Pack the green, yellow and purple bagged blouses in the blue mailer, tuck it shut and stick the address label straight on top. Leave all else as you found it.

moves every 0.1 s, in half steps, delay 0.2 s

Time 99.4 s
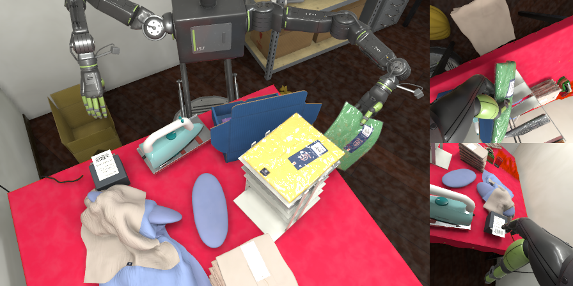C560 R394771449500600500515500401096t515488623i521606624m504606625r487607622l472604602e367719544 L627767425430500428500400500000t525454622i518442627m505452625r487453622l472451609e621749525

L530444563504500496500
L527442566504498496500
L522446564504498496500
L518452560503500494500
L514460547503500494500
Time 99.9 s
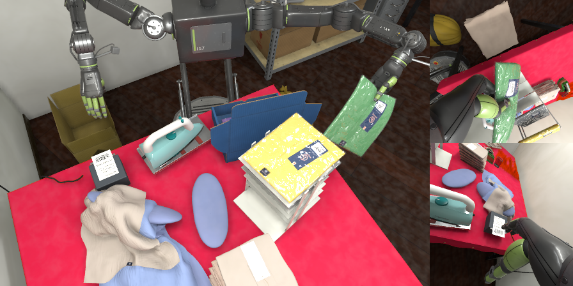C560 R394771449500600500515500401096t515488623i521606624m504606625r487607622l472604602e367719544 L637752442431504428497400497000t526453622i518442627m505453624r487453622l472452609e622745533

L508472531503500497500
L504484516
L501492504
hold
hold
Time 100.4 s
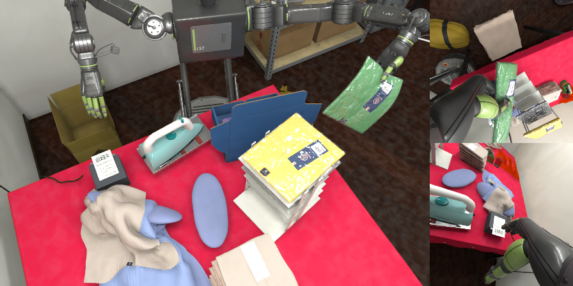C560 R394771449500600500515500401096t515488623i521606624m504606625r487607622l472604602e367719544 L640743453431509428494400494000t526453622i518442627m505454624r487453622l472452609e623743537

L497498500
hold
hold
hold
hold
